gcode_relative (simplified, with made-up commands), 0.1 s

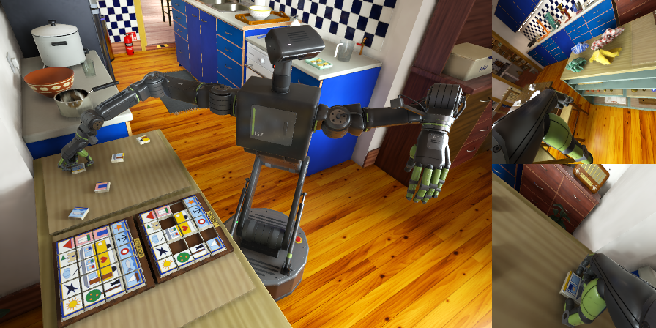R 341 -731 14, 0 0 -100, 75 -66 0, 32, tips 16 15 109, 15 80 110, 7 43 74, -10 40 66, -21 39 59. L 325 429 312, 0 0 -100, -100 0 0, 96, tips 15 12 123, 21 -106 124, 4 -106 125, -13 -107 122, -28 -104 102. Base. Camera 1016 185 813, -75 -23 -62, -32 95 4

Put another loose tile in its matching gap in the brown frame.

T1 G91 G1 X0.0 Y0.0 Z0.0 A0.0 B0.0 C0.0 S32.2
